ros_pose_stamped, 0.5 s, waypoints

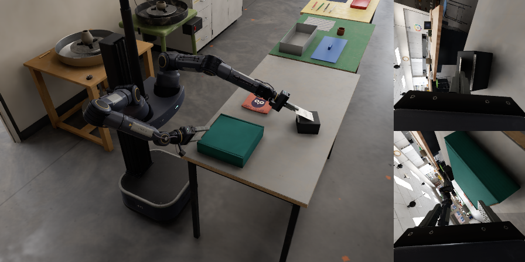R 475 -160 155, 51 81 -29, -50 1 -87, 85. L 817 285 122, 90 16 -40, -38 -16 -91, 0. Base. Camera 1094 -1230 1221, -40 65 -65, 87 49 -4
right_pose: {position: {x: 0.4751, y: -0.1599, z: 0.1550}, orientation: {x: -0.704, y: 0.384, z: -0.038, w: 0.596}}
right_gripper: {position: 0.0852}
left_pose: {position: {x: 0.8169, y: 0.2850, z: 0.1221}, orientation: {x: -0.665, y: 0.509, z: -0.370, w: 0.402}}
left_gripper: {position: 0.0003}
base: {forward: 0.0000, left: 0.0000, turn_left: 0.000}

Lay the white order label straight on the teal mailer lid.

right_pose: {position: {x: 0.4784, y: -0.1580, z: 0.1545}, orientation: {x: -0.718, y: 0.369, z: -0.037, w: 0.589}}
left_pose: {position: {x: 0.7997, y: 0.2753, z: 0.1622}, orientation: {x: -0.671, y: 0.515, z: -0.365, w: 0.388}}
left_gripper: {position: 0.0022}
base: {forward: -0.0001, left: 0.0001, turn_left: 0.000}
